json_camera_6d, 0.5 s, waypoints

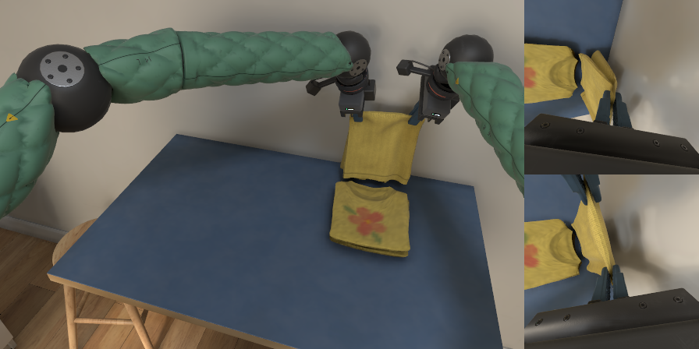R 353 -132 894, -8 36 93, 22 -90 37, 7. L 231 -144 925, 32 43 85, 22 -90 37, 7. Camera 669, 0 -79 -61
{"right": {"position": [0.353, -0.132, 0.894], "rotation": [-0.973, -0.231, 0.009, 0.218, -0.902, 0.373], "gripper": 0.007}, "left": {"position": [0.231, -0.144, 0.925], "rotation": [-0.922, -0.072, 0.380, 0.222, -0.902, 0.370], "gripper": 0.007}}

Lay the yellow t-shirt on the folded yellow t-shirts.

{"right": {"position": [0.306, 0.042, 0.808], "rotation": [-0.978, -0.207, -0.009, 0.198, -0.946, 0.256], "gripper": 0.005}, "left": {"position": [0.185, 0.025, 0.840], "rotation": [-0.917, -0.094, 0.387, 0.203, -0.946, 0.252], "gripper": 0.004}}
